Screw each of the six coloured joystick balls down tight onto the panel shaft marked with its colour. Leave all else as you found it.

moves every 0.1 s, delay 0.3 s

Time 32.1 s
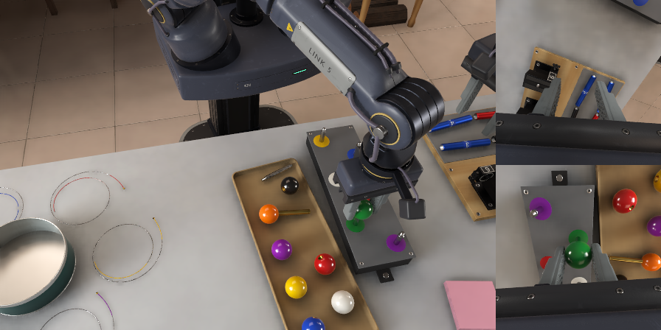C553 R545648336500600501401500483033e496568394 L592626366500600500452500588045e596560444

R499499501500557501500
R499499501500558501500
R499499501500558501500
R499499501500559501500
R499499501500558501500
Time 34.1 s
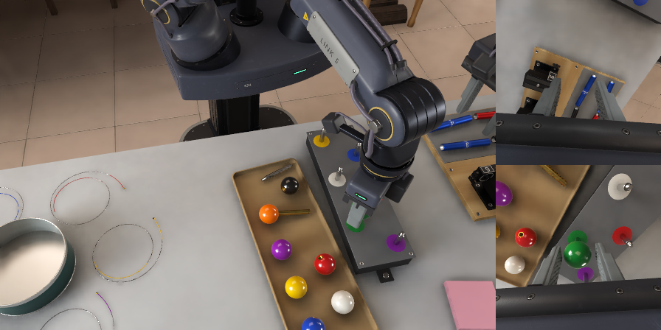C553 R545648336500600501552499586044e507569402 L592626366500600500452500588045e596560444

R499500501500443499500
R499499501501442499500
R499499500501444500500
R500499501500443500500
R499499501500443500500
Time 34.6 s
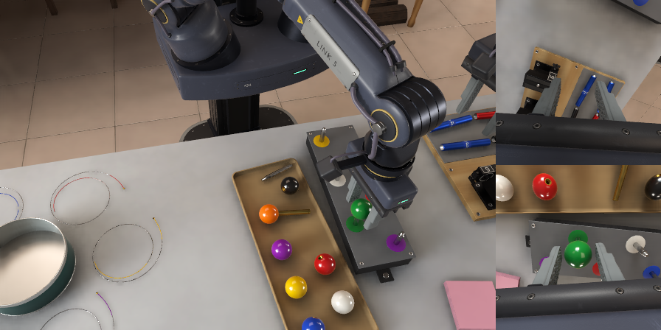C553 R545648336499600501453499588044e502568399 L592626366500600500452500588045e596560444

R499499501501443500500
R499500501501443500500
R499500501501442499500
R499499501500444499500
R499499501500443500500
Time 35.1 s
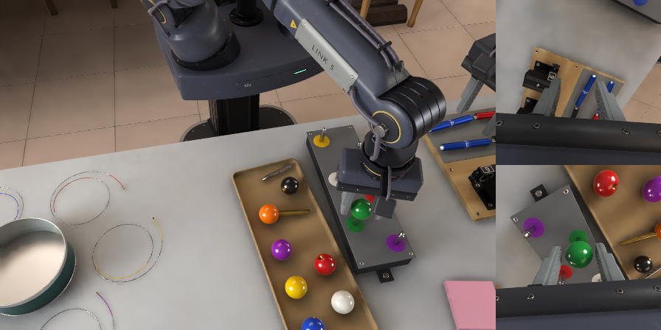C553 R545648336499600501401499517044e497568395 L592626366500600500452500588045e596560444

R499499501500443500500
R499499501501442500500
R499499501501443500500
R500500501500443499500
R499500500500444499500
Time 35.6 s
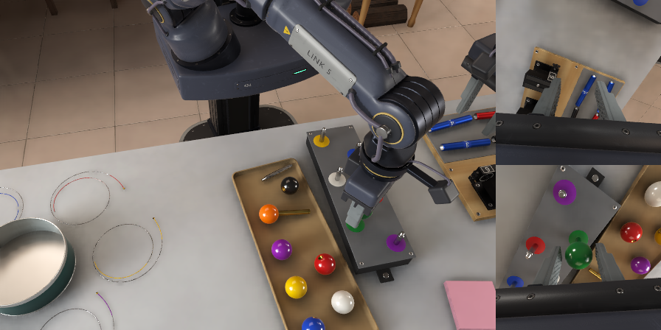C553 R545648336499600500435500424044e493569391 L592626366500600500452500588045e596560445

R499499501500444500500
R499499501500443500500
R500499501500442500500
R499500500501443500500
R500500501501442500500
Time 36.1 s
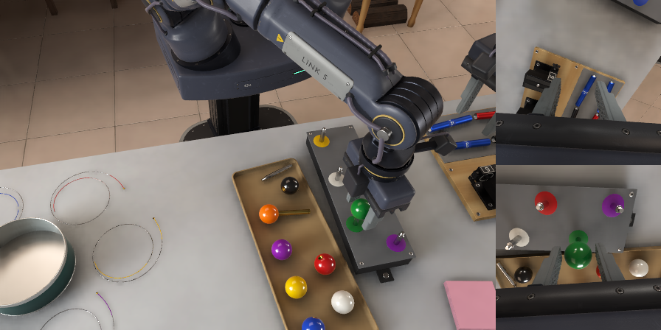C553 R545648336500600501541501409044e488571388 L592626366500600500452500588045e596560445

R499499501500443499500
R499499501500443499500
R499499501500444499500
R500500501501447500460
R500499501500464500460
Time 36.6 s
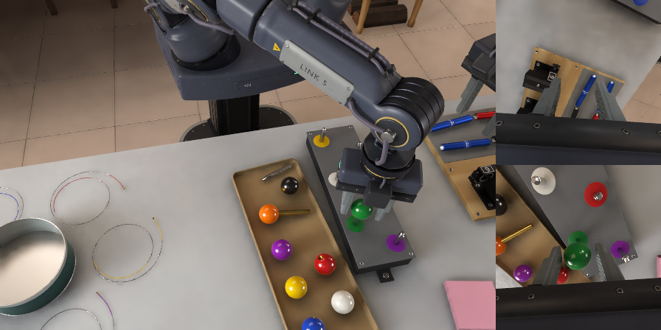C553 R545648336499600501599501489044e485574384 L592626366500600500452500588045e596560445

R499499500500484500460
R499499501
R499500501500499500464
hold
hold
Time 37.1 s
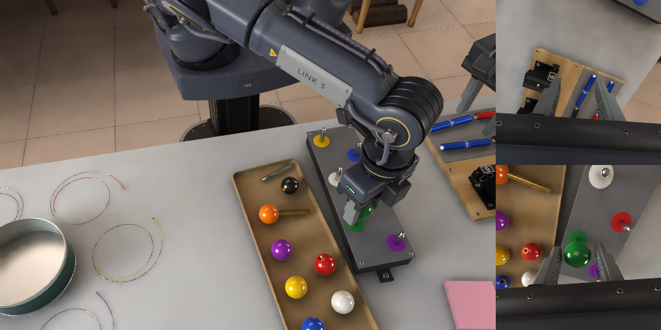C553 R545648336499600501581500558036e483576382 L592626366500600500452500588045e596560445

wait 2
R500500502500523500500 L499499501500500501500
R500500501500546500500 L499499500499499503500
R500500501500558500500 L498499500499498505500
R500500501499559500500 L498499501499496508500
R500500501499557500500 L497499501499495510500
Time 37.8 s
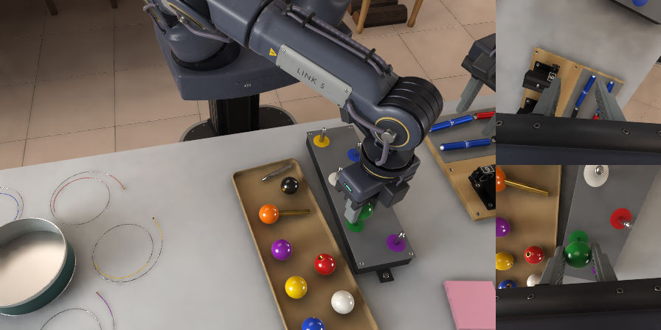C553 R545648336499600501591500542033e483575383 L592626366499600500452499588045e596560444

R500500501499557500500 L497499501499495511500
R500500501500556501500 L496499500500495512500
R500500501500557501500 L496499500500494512500
R500500501499558501500 L496498500500494513500
R500500501499557500500 L496498500500495512500
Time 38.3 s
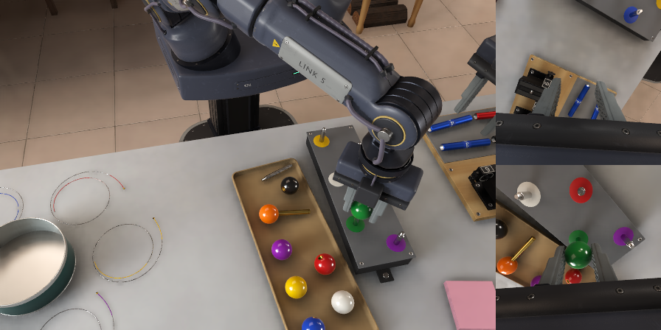C553 R545648336500600500582500443033e486572386 L591626366483599498446492584045e599562446

R500500501500558500500 L497498501500495513500
R500500501500557500500 L496498501500495512500
R500500501499558500500 L497498501500494512500
R500500501499557500500 L496498500501495512500
R500499501499558501500 L497498500501495513500
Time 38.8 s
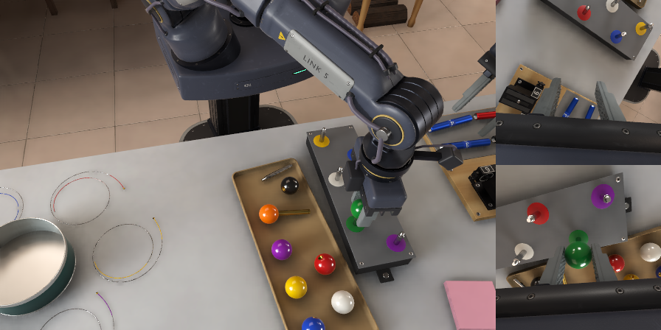C553 R545648336499600501493501400033e490570389 L589625366462592496441479578045e604565446

R500499501499557501500 L496498500501496513500
R500499501499557501500 L497498501502495512500
R500499501499557501500 L497497501502495512500
R500499501499557501500 L497497501502496513500
R500499501499557501500 L497497501502496513500
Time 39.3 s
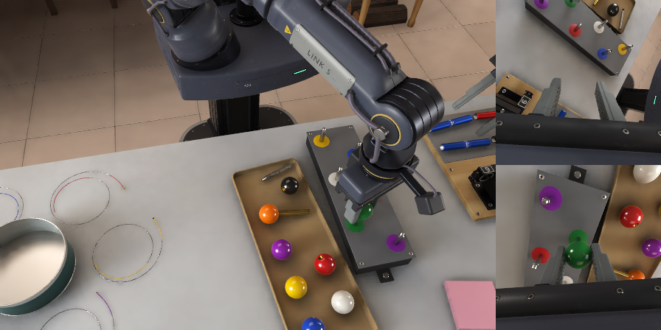C553 R545648336500600501411500454033e494569392 L588625366443582493441464572045e609570447

R500499501499558501500 L497498500502496513500
R499499501499558501500 L497497500503496512500
R499499501500557501500 L497497501503496512500
R499499501500556501500 L497497501503496513500
R499499501500556501500 L498497501503497513500
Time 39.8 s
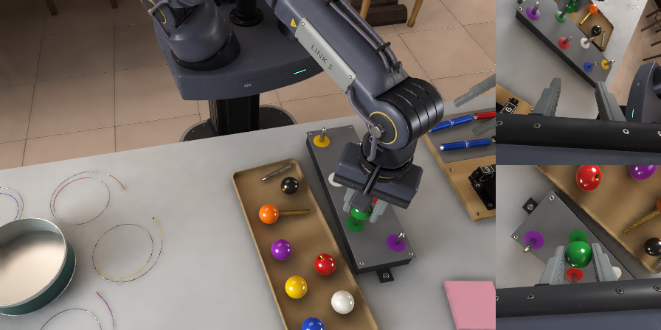C553 R545648336500600501415500553033e499568396 L587624366426567491445448566045e613576447

R499499501500558501500 L497497500503497512500
R499499501500557500500 L497496501502498510500
R499499501500557500500 L498497501502498509500
R499499501500556501500 L499498501502499507500
R499499501500553501512 L498498501501499505500
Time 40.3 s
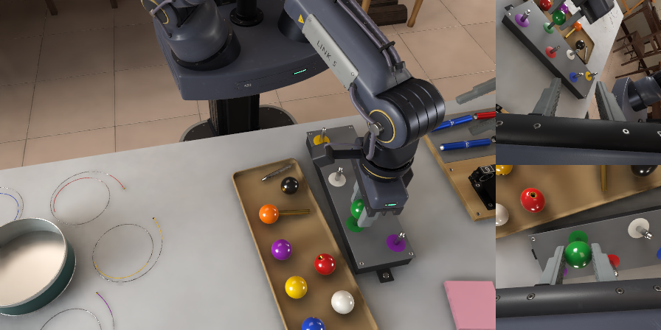C553 R545648336500600501491499600033e504568400 L586622366415551490454434560045e617582447

R499499501499535500500
R499499501499514500500
hold
hold
L499500500
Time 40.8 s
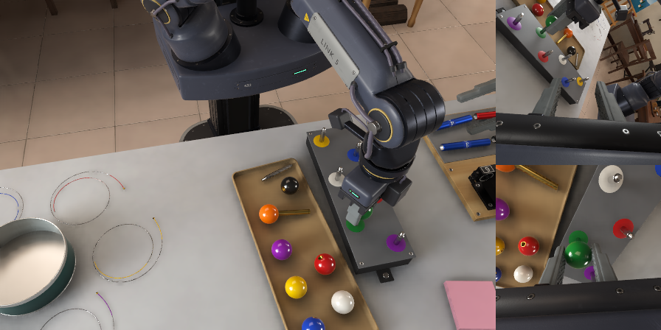C553 R545648336500600501574500567036e508570403 L585622366410542489460428557045e619586447

R499499501500496500500
R499499501500477500500
R499499500500456500500
R498500500501446499500
R498500500501443499500
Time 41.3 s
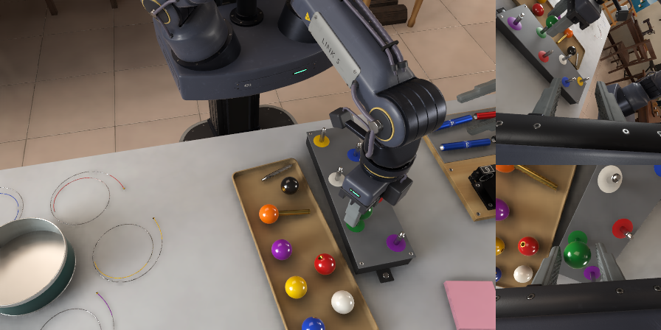C553 R545648336499600501573500568045e509570403 L586622365410542489460428557045e619586447

R498499501500443500500
R499499501500443500500
R499499501501443500500
R499499500501443499500
R499499500501443499500
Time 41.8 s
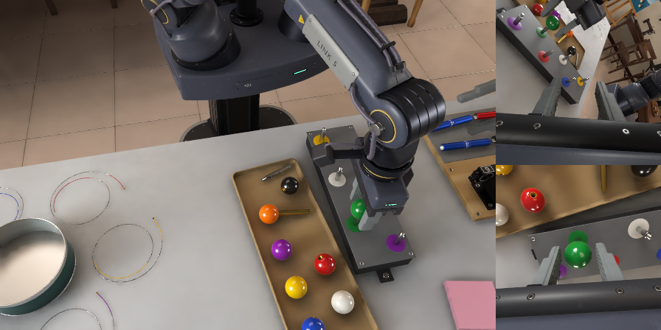C553 R545648336499600501480499598045e504568400 L585622365410542489460428557045e619586447

R499499501500443500500
R499500501500442500500
R499500501501442500500
R498499500501444500500
R499499501501442499500
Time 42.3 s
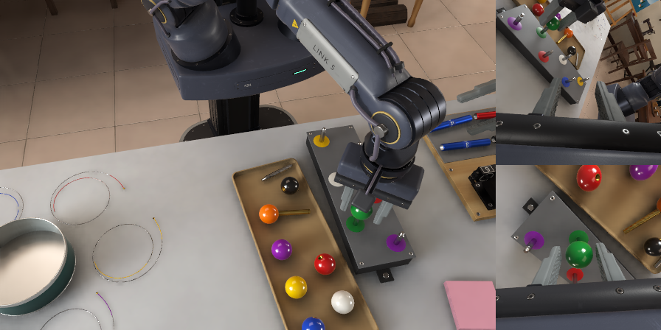C553 R545648336499600500406499534045e499568396 L585622365410542489460428557045e619586447

R499499501500442499500
R499500501500443499500
R499499501500443500500
R499499501500443500500
R499499500500443500500
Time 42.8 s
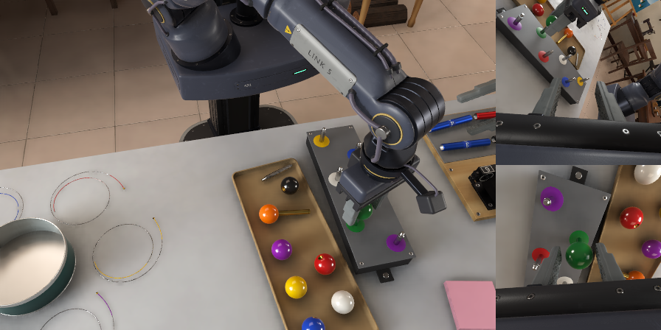C553 R545648336500600500423500437045e494569392 L585622365410542489460428557045e619586447

R498500501501444500500
R499500501501444500500
R499500501501442499500
R499499500500442499500
R499499501500443500500
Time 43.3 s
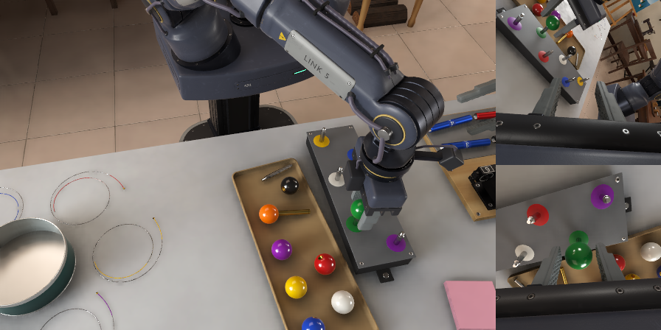C553 R545648336499600500503501400045e490570389 L585622365410542489460428557045e619586447

R499499501500442500500
R499500501500442499500
R499500500501444499500
R499499501500444500500
R499499501500443500500
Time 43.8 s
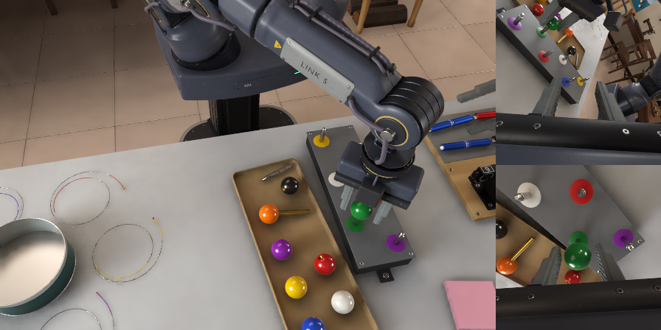C553 R545648336499600501592501462045e486573385 L586622365410542489460428557045e619586447

R499499501500447499460
R499499500500465499460
R499500500500484500460
hold
R499499501500499500460
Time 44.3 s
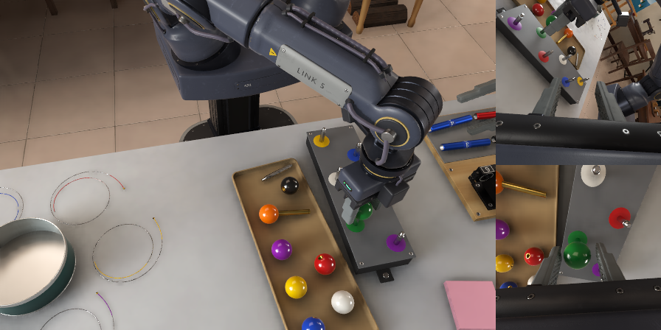C553 R545648336500600501584500554045e483575383 L585622365410542489460428557045e619586447

hold
hold
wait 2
R500499502500523500500
R500499502500546500500
R500499502500558500500
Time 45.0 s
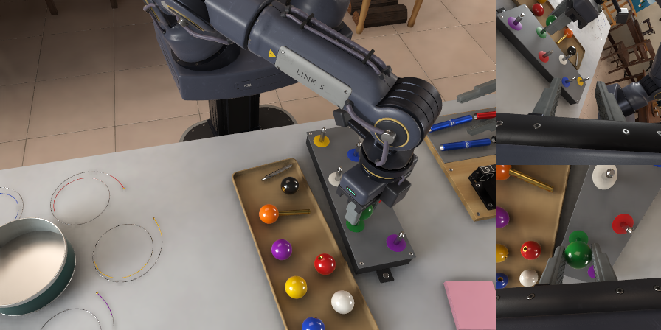C553 R545648336499600500580500561033e483576382 L585622365410542489460428557045e619586447

R500499502500558500500
R500499502500559500500 L499499501
R500499502499559500500
R500499502499557501500
R500499502500558501500
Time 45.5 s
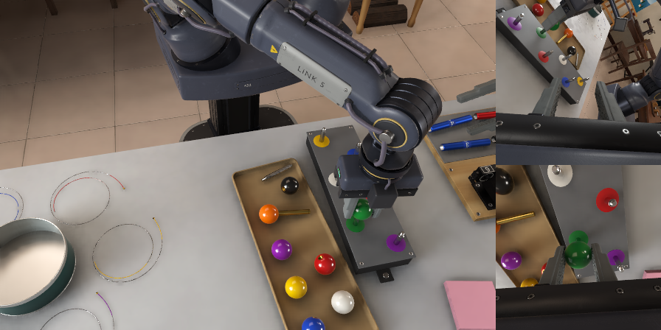C553 R545648336500600501600500504033e485574384 L585622365410542489460428557045e619586447

R500499502500557500500
R500499501500558500500
R500499501500559500500
R500499501499557500500
R500499501499558500500
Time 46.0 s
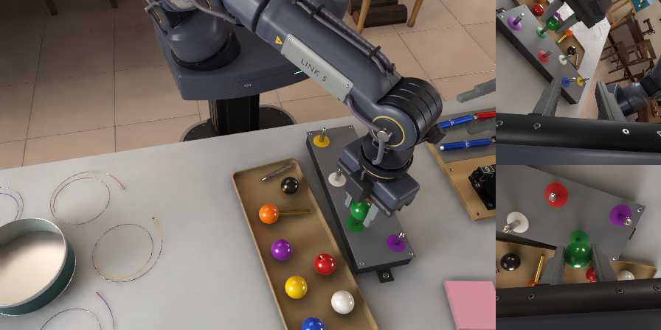C553 R544649336499600500546500411033e488571388 L585622365410542489460428557045e619586447

R500499501500557500500
R500499501499558500500
R500499501499557501500
R500499501499557501500
R500499501499558501500
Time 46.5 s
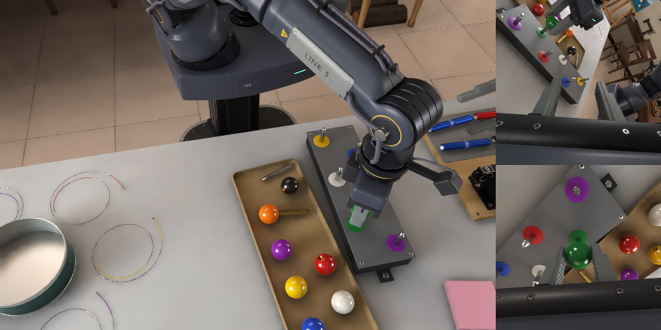C553 R545649336500600501446501416033e492569391 L585622365410542489460428557045e619586447

R500499500499557501500
R500499500499557501500
R500499500499557501500
R499499500499557501500
R499499501499558501500
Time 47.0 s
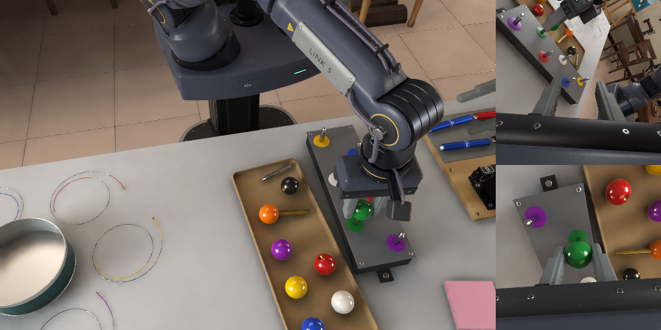C553 R545649336500600501400500502033e497568394 L585622365410542489460428557045e619586447

R499499501499557501500
R499499501500557501500
R499499501500557500500
R499499501500558500500
R499499501500556500500
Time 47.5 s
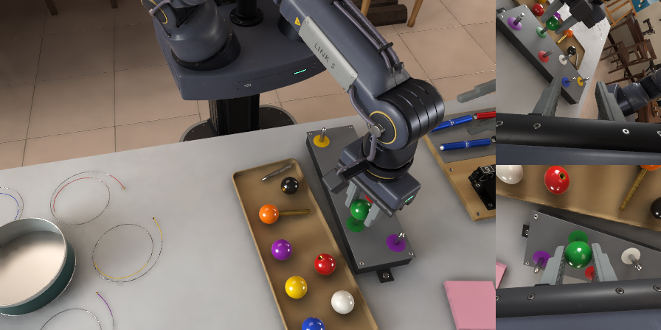C553 R545649336499600501451499587033e502568398 L585622365410542489460428557045e619586447

R499499501499558501500
R499499501499554501511
R499498501499534500500
hold
hold
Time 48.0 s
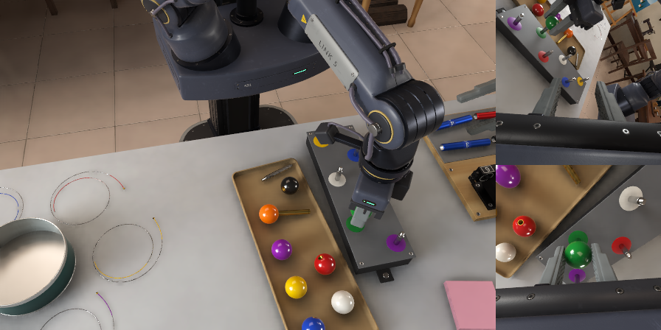C553 R545649336500600501549499587033e507569402 L585622365410542489460428557045e619586447

R499499501
hold
R499500500500496500500
R499499501500477500500
R498499501501457500500
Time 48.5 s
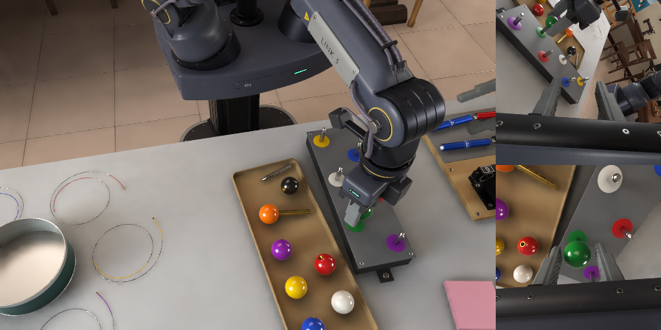C553 R545648336500600501573500568044e508569403 L585622366410542489460428557045e619586447

R498499500501445500500
R498499500500443500500
R499499501500443499500
R498500501501443499500
R499500500501442500500
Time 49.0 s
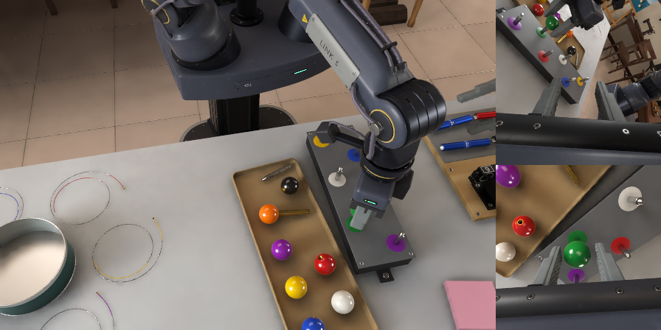C553 R545649337499600501540499592044e506569401 L585622366410542489460428557045e619586447

R499499500500443500500
R499499501500443499500
R498499501501444499500e494502494
R499499501501444500500
R500499501500442500500
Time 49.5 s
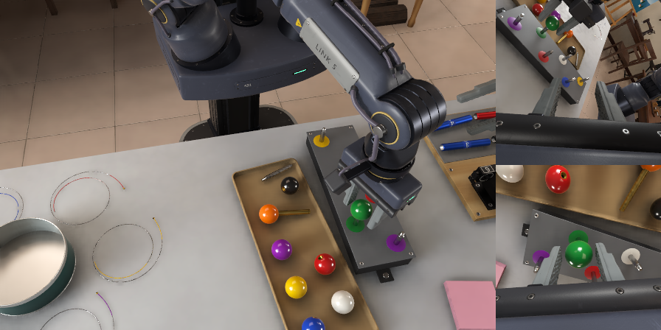C553 R545649336499600501433499574044e501568397 L585622365410542489460428557045e619586447

R499500500500442500500
R498500500500444500500
R499499501501444500500
R499499501501442499500
R499499501501443499500
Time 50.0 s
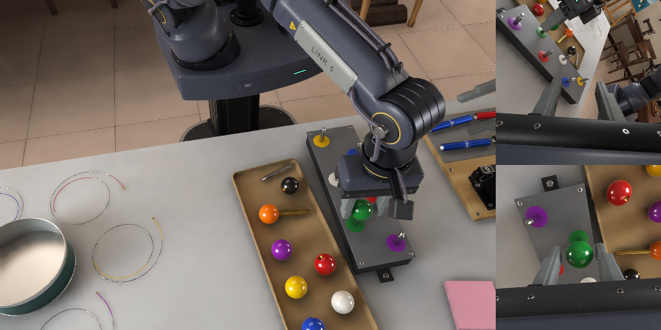C553 R545649336499600500402499481044e497569394 L585622365410542489460428557045e619586447

R498499501500443500500
R499499501500443500500
R499500501500442500500
R499500500501443499500
R499500501501443499500
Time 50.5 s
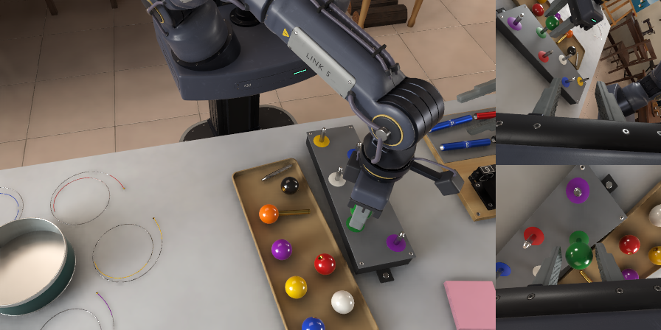C553 R545649336499600501464500407044e492570391 L585622365410542489460428557045e619586447

R499499500500443500500
R499499501500442500500
R499499501500442499500
R499500501500443499500
R499499501500443500500
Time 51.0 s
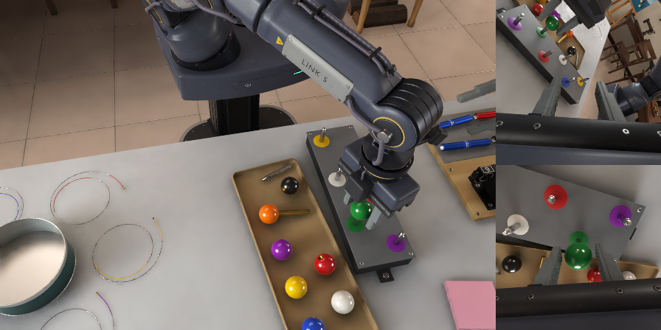C553 R545649336499600501562501421044e488572387 L585622365410542489460428557045e619586447

R499499501501443500500
R499499500501443499500
R499500500500446499460
R500500501500464500460
R499499501500484500460
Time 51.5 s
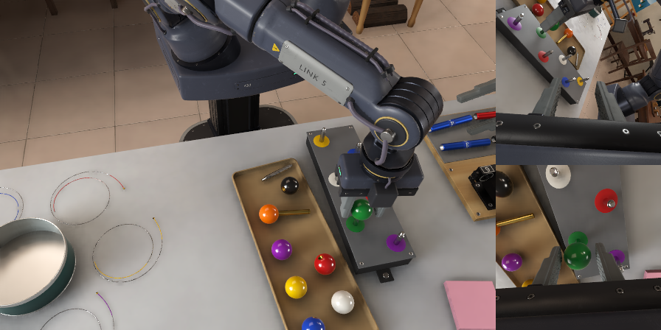C553 R545649336499600501599501513044e485574384 L585622365410542489460428557045e619586447

R499499501
R499499501500499500464
R500499502500500500500
hold
hold
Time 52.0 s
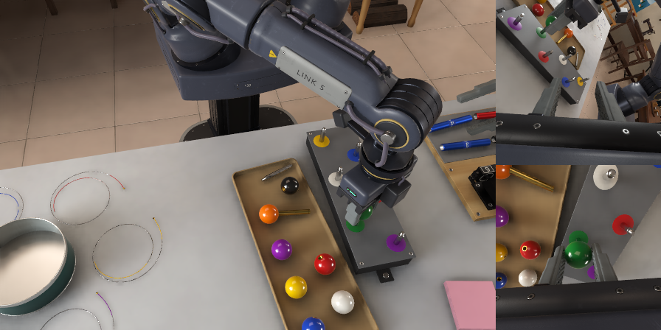C553 R545649336499600501579500562034e483576382 L585622365410542489460428557045e619586447

hold
R499499502500523500500
R499499502500546500500
R500499502500557500500
R500499502499559500500
R500499502499559500500
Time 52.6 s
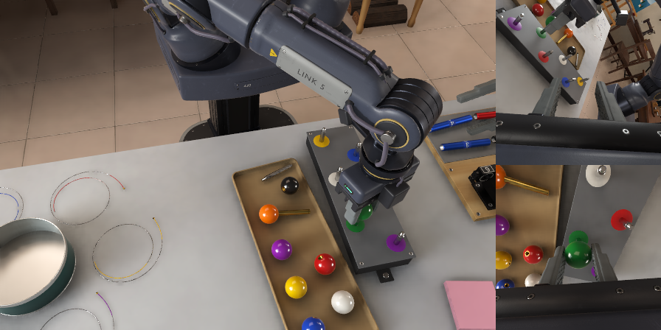C553 R545649336499600501590500545033e484575383 L585622365410542489460428557045e619586447

R500499502500559500500
R500499502500558500500
R500499502500558501500
R500499502500558501500
R500499502500558500500
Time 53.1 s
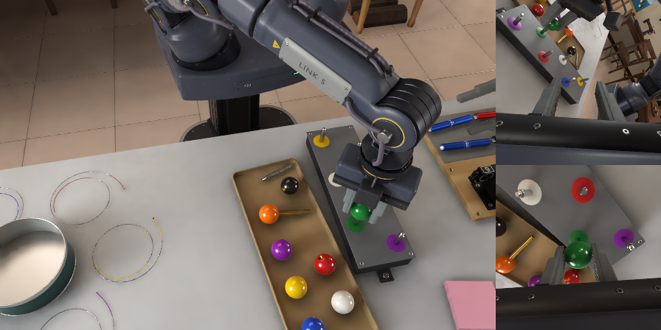C553 R545649336500600501584500445033e486572386 L585622365410542489460428557045e619586447

R500499501500559500500
R501499501500559500500
R501499501499558501500
R501499501499557501500
R500499501499559500500
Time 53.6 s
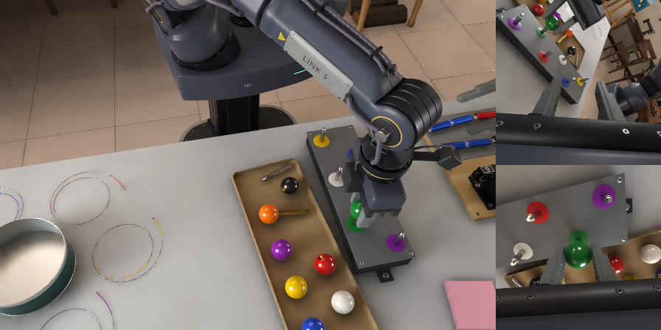C553 R544649336500600501495501400033e490570389 L585622365410542489460428557045e619586447

R500499501499559500500
R500499500499559500500
R500499500499558501500
R500499500499557501500
R500499500499557501500
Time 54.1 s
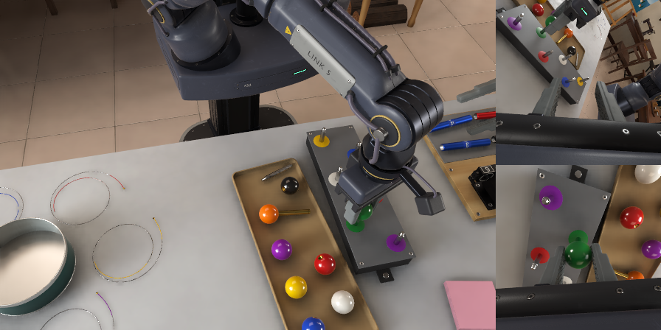C553 R545649336499600501417500445033e495569393 L585622365410542489460428557045e619586447

R500499500499558501500
R499499500499559501500
R499499500499558501500
R499499500499558501500 L499499501
R499499501500558501500
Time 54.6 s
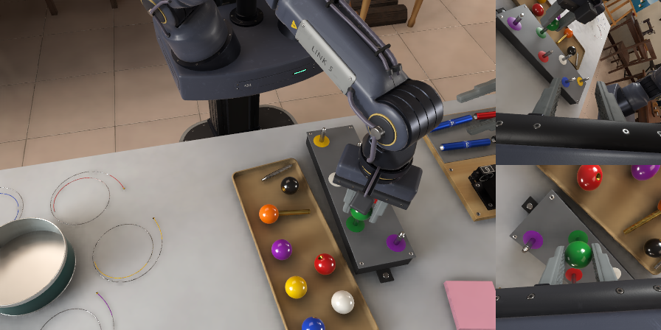C553 R545649336500600501415499553033e499568396 L585622365410542489460428557045e619586447

R499499501500558501500
R499499501500557501500
R499499501500559501500
R499499501499558500500
R499499501499554500511
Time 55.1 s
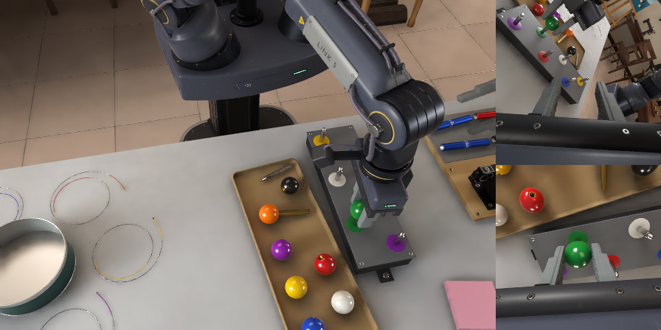C553 R545649336500600501502499600033e504569400 L585622365410542489460428557045e619586447

R499499501499534500500
hold
R499499501500502501500
hold
hold
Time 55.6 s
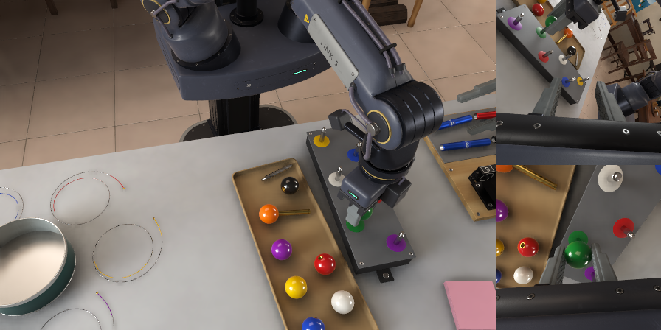C553 R545649336500600501574499567033e509570403 L585622365410542489460428557045e619586447

R498499500499496500500
R498499501500477500500
R499499501500456499500
R499499500501445499500
R499499501501442500500
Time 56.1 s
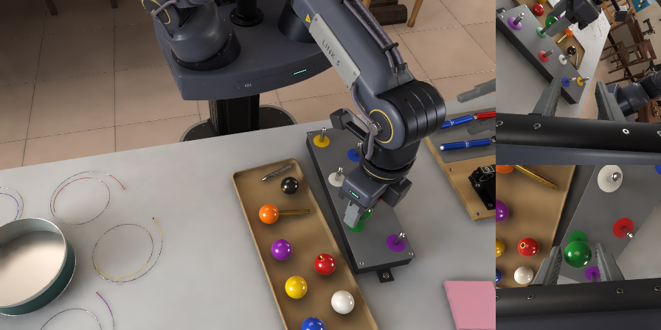C553 R545649336499600501572500570044e509570403 L585622366410542489460428557045e619586447

R499499501500443500500
R498500501500442499500
R498500500501442499500
R499499500501442500500
R499499500500443500500
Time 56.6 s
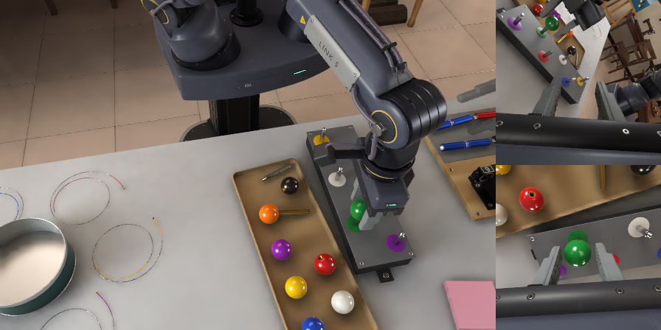C553 R545649336499600501492499600044e505569400 L585622365410542489460428557045e619586447

R499499501500442499500
R498499501501442499500
R499499501501442500500
R499500500500442500500
R499500501500442500500
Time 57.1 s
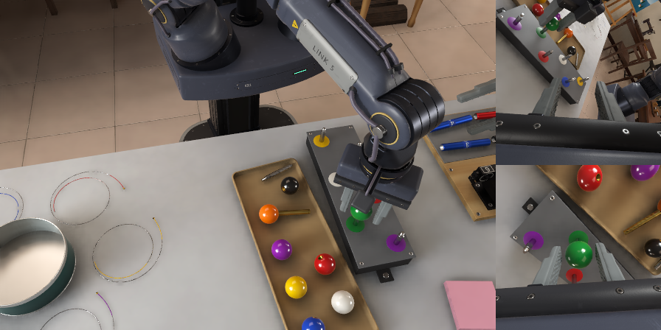C553 R545649336499600501410499543044e499568396 L585622366410542489460428557045e619586447

R499499501501442500500
R499499501501442499500
R499499500501443499500
R499499501500443500500
R499500501500442500500
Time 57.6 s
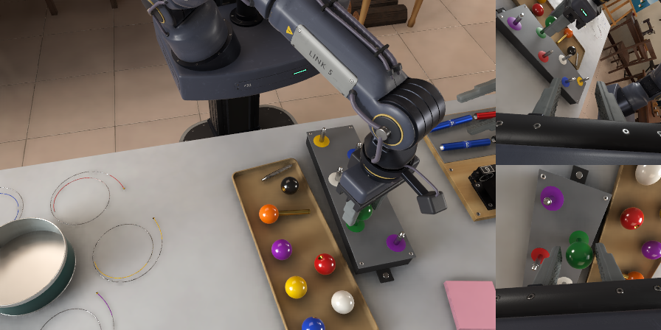C553 R545649336499600501417499444044e495569392 L585622366410542489460428557045e619586447

R499500501500441500500
R498499500501443499500
R499499501501443499500
R499500501500442499500
R499500501500441500500
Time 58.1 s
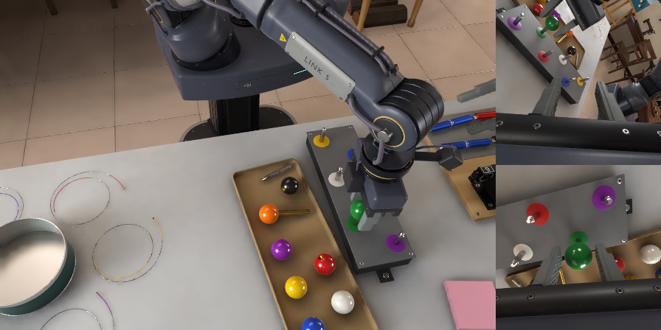C553 R545649336499600500516501401044e490571389 L585622365410542489460428557045e619586447

R499499501500442500500
R499499501500443499500
R499499501500443499500
R499499500500446500460
R499500500500465500460
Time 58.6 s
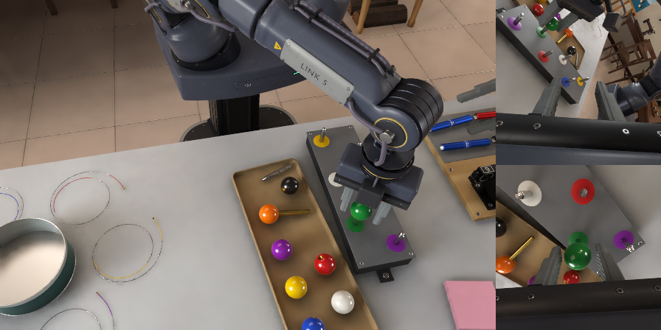C553 R545649336499600501589501455044e486573385 L585622365410542489460428557045e619586447

R499499501500484500460
R499499501
R500499501500499500466
hold
hold
